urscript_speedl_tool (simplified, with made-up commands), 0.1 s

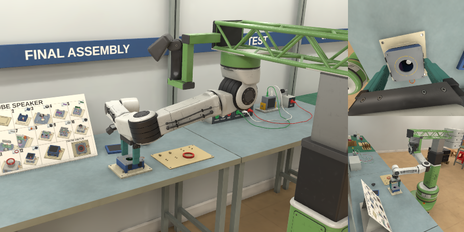R -171 673 1455, 0 100 -1, -55 0 83, 94. Base. Camera 732, 1 31 95, 100 -3 0

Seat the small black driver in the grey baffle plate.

speedl(in_tool([-0.018, 0.023, -0.109, 0.00, 0.00, 0.00]), a=5)
rq_move(98)
set_base([0.000, 0.000, 0.00])
